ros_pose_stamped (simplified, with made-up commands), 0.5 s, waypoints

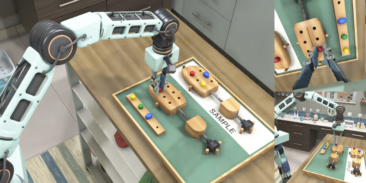R 595 234 83, 1 1 -100, -97 -24 -1, 16. Base. Camera 232 -545 1012, 23 63 -74, 94 -33 1
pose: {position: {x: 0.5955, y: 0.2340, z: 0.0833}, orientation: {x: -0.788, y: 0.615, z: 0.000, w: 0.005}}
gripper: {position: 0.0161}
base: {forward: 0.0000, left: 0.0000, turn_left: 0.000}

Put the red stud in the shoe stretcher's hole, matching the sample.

pose: {position: {x: 0.5956, y: 0.2341, z: 0.0823}, orientation: {x: -0.787, y: 0.617, z: 0.003, w: 0.000}}
gripper: {position: 0.0283}
base: {forward: -0.0001, left: 0.0000, turn_left: 0.000}
